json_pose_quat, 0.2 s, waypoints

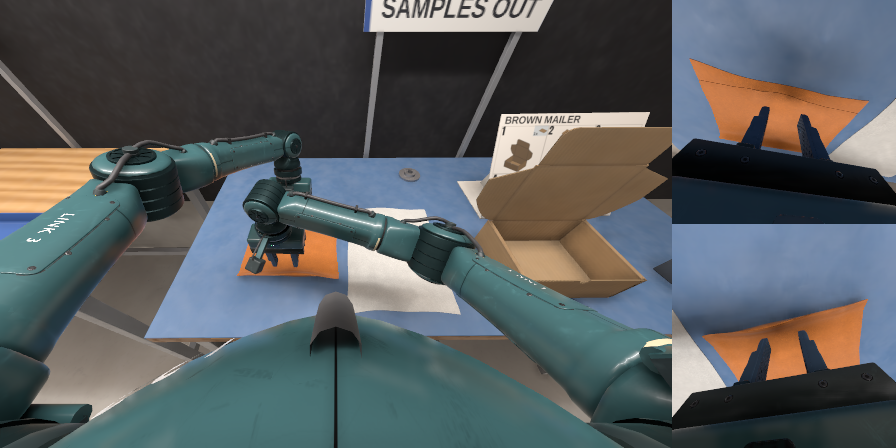R 403 124 54, 5 2 -100, 2 100 2, 40. L 539 123 54, -31 1 -95, -2 -100 -1, 40. Base. Head 0 49. Camera 108 0 527, 66 0 -75, 0 -100 0
{"right": {"position": [0.403, 0.124, 0.054], "rotation": [0.026, 0.010, 1.000, 0.010], "gripper": 0.040}, "left": {"position": [0.539, 0.123, 0.054], "rotation": [0.005, -0.987, 0.010, 0.159], "gripper": 0.040}, "base": [0.000, 0.000, 0.000], "head": [-0.001, 0.848]}

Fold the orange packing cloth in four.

{"right": {"position": [0.410, 0.123, 0.023], "rotation": [0.027, 0.013, 0.999, 0.012]}, "left": {"position": [0.544, 0.123, 0.025], "rotation": [0.005, -0.988, 0.014, 0.156]}, "head": [-0.001, 0.847]}
